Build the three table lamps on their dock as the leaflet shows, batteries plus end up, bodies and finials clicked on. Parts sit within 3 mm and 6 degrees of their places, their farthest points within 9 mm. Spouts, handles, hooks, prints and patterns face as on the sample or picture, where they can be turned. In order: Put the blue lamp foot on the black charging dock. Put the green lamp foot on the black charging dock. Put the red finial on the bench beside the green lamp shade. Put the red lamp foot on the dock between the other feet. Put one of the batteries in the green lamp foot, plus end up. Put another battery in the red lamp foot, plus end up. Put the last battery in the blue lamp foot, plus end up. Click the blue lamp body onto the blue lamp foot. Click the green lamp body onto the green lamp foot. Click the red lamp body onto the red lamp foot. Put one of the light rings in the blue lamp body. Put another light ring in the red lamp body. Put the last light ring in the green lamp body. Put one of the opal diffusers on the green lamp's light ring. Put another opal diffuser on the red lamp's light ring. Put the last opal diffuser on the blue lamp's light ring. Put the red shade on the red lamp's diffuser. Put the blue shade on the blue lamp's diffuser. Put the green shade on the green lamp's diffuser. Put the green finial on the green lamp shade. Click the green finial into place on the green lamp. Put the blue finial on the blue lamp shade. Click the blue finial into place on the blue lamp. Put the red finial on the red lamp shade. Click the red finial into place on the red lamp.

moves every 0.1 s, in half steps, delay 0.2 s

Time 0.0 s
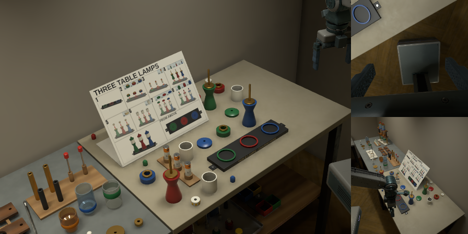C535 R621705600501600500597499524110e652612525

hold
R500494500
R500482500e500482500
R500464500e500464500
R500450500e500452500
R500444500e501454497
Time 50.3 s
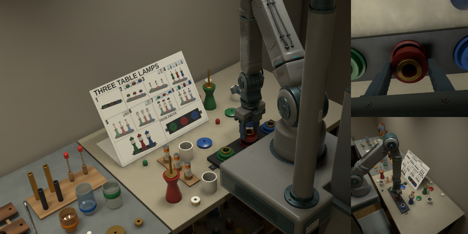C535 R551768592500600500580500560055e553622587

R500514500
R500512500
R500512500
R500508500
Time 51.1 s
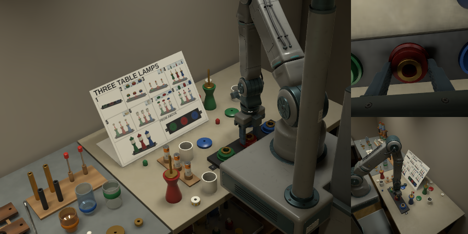C535 R551773592500600500580500560055e552626590

hold
hold
hold
hold
hold
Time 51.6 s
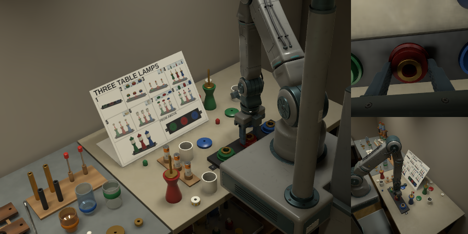C535 R551773592500600500580500560055e552626590

R500490500
R499470498
R488456491500500500472
R469454479
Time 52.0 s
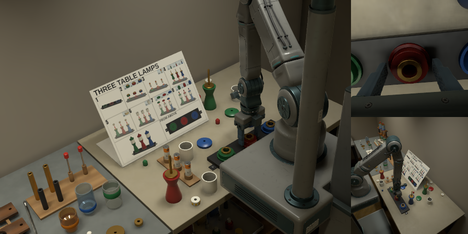C535 R551772592500600500580500560070e552624588

R444462460
R421472443
R405478436
R401482431
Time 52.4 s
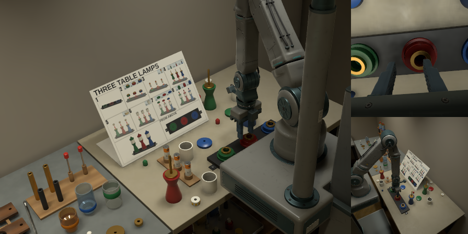C535 R543763587500600500580500560042e545617578

R401482431
R401482431
R400482433
R402484433
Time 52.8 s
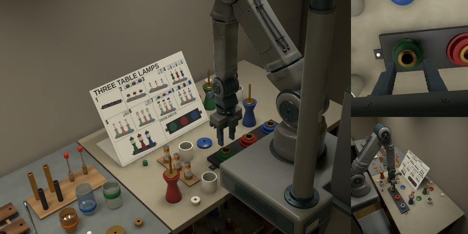C535 R523760573500600500580500560042e529613561

R405484434
R408484437
R422492447
R446504462
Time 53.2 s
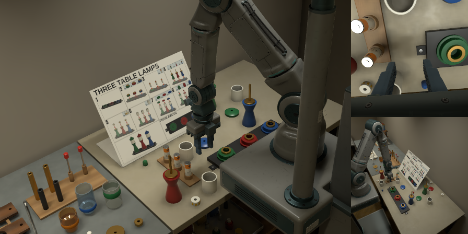C535 R503756560500600500580500560042e519612543

R471510478
R487510492
R495506498
hold
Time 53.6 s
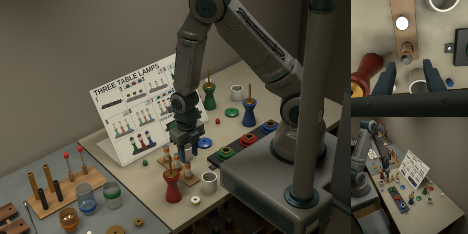C535 R493757553500600500580500560042e515614537

hold
hold
R501514502
R501530502
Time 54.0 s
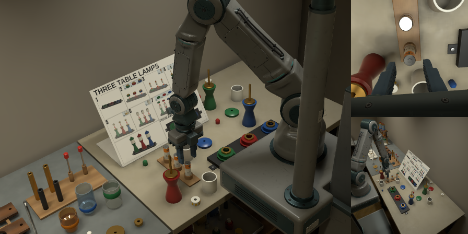C535 R493757553500600500580500560042e514614538

R499546503499500498500
R499552503
R501546502
R501532502
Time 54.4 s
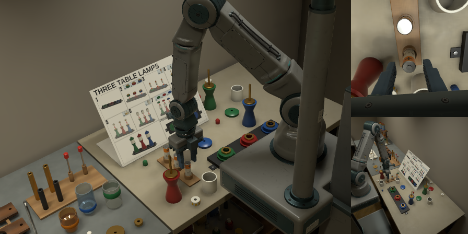C535 R492765553500600500580500560042e509621542

R500516500
R500508500
hold
hold
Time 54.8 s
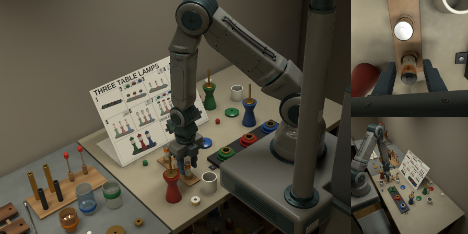C535 R492770553500600500580500560042e506625545

hold
R500500500500500500472
hold
hold
hold
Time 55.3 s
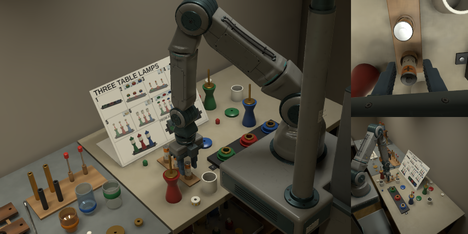C535 R492770553500600500580500560020e506625545

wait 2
R500482500500500500490
R503466501
R513454506
R527456516
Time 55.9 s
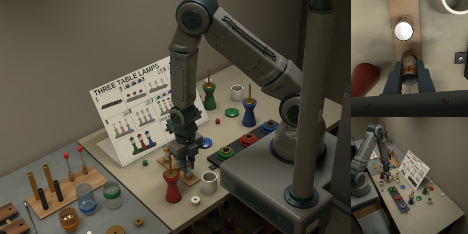C535 R492767553500600500580500560020e508622543

R551462537
R577470556
R593476565
R595480566
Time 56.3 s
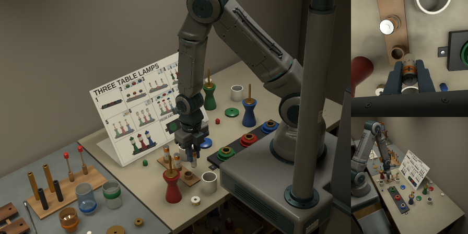C535 R502759560500600500580500560020e518615547

R592484561
R584488557
R564498543
R540508528
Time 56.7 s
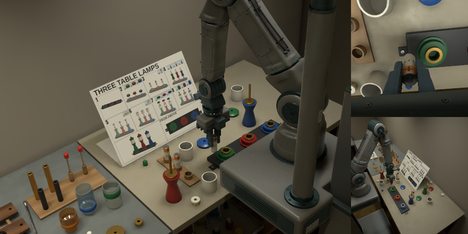C535 R521756572500600500580500560020e532611559

R517510513
R506508504
hold
hold
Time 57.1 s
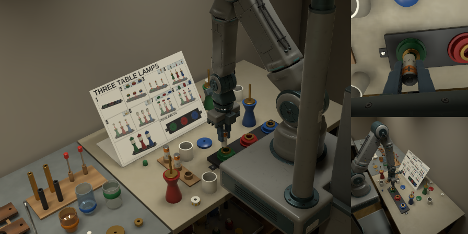C535 R526757576500600500580500560020e535612564

hold
R504502499
R508506497
R508510497
R506514498
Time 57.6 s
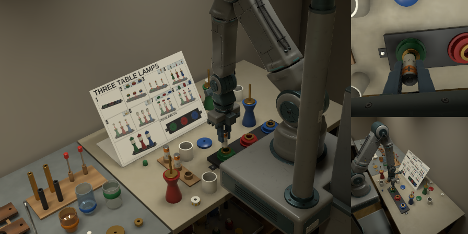C535 R527758576500600500580500560020e535612565

R502516499
R502516499
R500510500
R500506500
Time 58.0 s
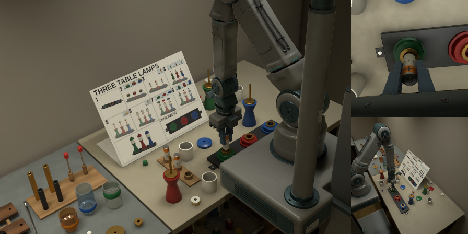C535 R528761575501600500580500560020e533615568

hold
hold
hold
R500510500
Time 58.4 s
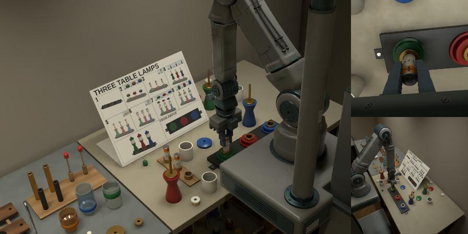C535 R528762575500600500580500560020e533616569

R500520500
R500524500
R500520500
R500512500
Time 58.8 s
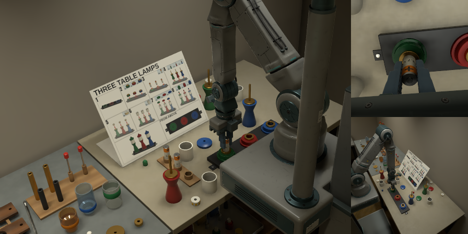C535 R528765576501600500580500560020e531619571

R500506500501500502515
hold
hold
hold
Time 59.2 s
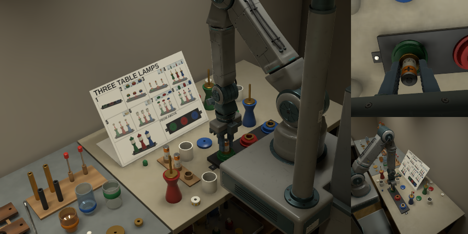C535 R528767575500600500580500560035e531620573

hold
hold
R500480500
R500460500
R496440499
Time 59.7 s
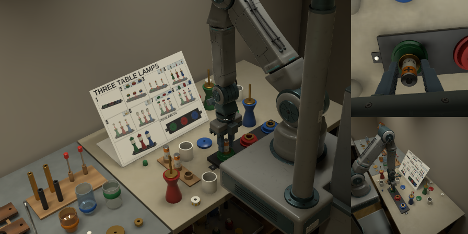C535 R528766575500600500580500560035e531619572

R486436496500500500506
R458446489
R429464480
R403480477499500498500
